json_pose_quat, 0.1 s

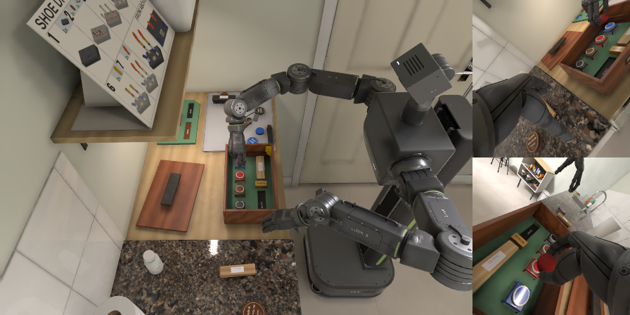R 596 -36 124, -1 5 -100, -6 100 5, 33, tips 12 17 104, 20 62 105, 5 63 105, -9 34 48, -18 34 43. L 469 285 190, 0 0 -100, -97 25 0, 81, tips 13 10 103, 18 -89 104, 3 -90 105, -11 -90 102, -24 -88 86. Base. Camera 576 732 1088, 3 -63 -78, -100 -1 -3
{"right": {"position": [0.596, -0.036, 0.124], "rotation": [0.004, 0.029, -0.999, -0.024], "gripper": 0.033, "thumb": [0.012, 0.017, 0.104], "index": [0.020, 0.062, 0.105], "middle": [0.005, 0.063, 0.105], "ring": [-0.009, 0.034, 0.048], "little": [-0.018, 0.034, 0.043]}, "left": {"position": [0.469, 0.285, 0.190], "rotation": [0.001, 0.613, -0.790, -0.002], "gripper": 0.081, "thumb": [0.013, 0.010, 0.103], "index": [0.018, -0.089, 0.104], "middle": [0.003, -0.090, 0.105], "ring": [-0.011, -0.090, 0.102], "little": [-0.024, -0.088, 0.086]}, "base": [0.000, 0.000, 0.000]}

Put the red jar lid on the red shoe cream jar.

{"right": {"position": [0.603, -0.011, 0.087], "rotation": [0.001, 0.045, -0.999, -0.027], "gripper": 0.018, "thumb": [0.014, 0.035, 0.100], "index": [0.019, 0.053, 0.104], "middle": [0.005, 0.055, 0.103], "ring": [-0.008, 0.034, 0.048], "little": [-0.017, 0.034, 0.043]}}
